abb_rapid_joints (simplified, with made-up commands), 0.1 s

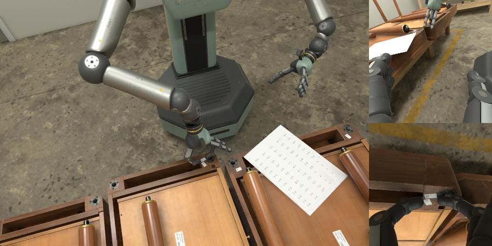R joints 69 36 -97 97 -56 -34 40, 563 -142 102, 36 6 -93, -20 98 -1, 21, tips 0 -20 130, 23 103 129, 0 18 131, -23 103 129. L joints -40 48 12 102 -44 36 84, 344 287 138, 50 -83 -27, -86 -42 -29, 126, tips 0 76 145, 23 -74 147, 0 -74 147, -23 -74 147. Torso joints 393. Camera 1102 -247 1103, -59 6 -81, 24 96 -10
T_ROB_R: MoveAbsJ [69.3,36.4,-96.8,97.2,-56.3,-34.2,39.8], v10, fine, tool0;
T_ROB_R: g_MoveTo 20.7;
T_ROB_R: Set_thumb [0.0,-20.1,129.8];
T_ROB_R: Set_index [23.0,102.7,129.0];
T_ROB_R: Set_middle [0.0,18.3,130.6];
T_ROB_R: Set_ring [-23.0,102.8,129.0];
T_ROB_L: MoveAbsJ [-40.5,48.0,11.5,101.6,-44.2,36.1,84.4], v10, fine, tool0;
T_ROB_L: g_MoveTo 126.1;
T_ROB_L: Set_thumb [0.0,75.8,144.9];
T_ROB_L: Set_index [23.0,-74.1,146.5];
T_ROB_L: Set_middle [0.0,-74.1,146.5];
T_ROB_L: Set_ring [-23.0,-74.1,146.5];
Set_torso [393.0];

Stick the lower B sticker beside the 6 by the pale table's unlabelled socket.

T_ROB_R: MoveAbsJ [69.2,36.3,-96.9,97.0,-56.0,-34.3,39.5], v20, fine, tool0;
T_ROB_R: g_MoveTo 16.9;
T_ROB_R: Set_thumb [0.0,-16.0,129.1];
T_ROB_R: Set_index [23.0,103.0,129.4];
T_ROB_R: Set_middle [0.0,15.1,131.3];
T_ROB_R: Set_ring [-23.0,103.0,129.4];
